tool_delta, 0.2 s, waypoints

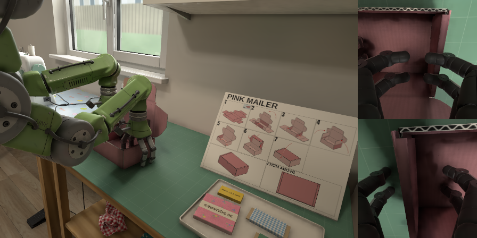R -115 398 672, 2 100 -1, -77 2 63, 79, tips 19 -48 146, 18 47 146, -18 48 147, -18 -48 147. L -248 350 781, 2 100 0, -78 2 63, 20, tips 18 17 128, 18 -18 130, -18 -19 130, -18 17 129. Base. Camera 417, 3 33 94, 100 -9 0

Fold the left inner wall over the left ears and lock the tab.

R504499514505501500513t500501500i500513501m500493501r500500500 L500498484501501500503t501503504i500500500m500500500r500503503 B500500500
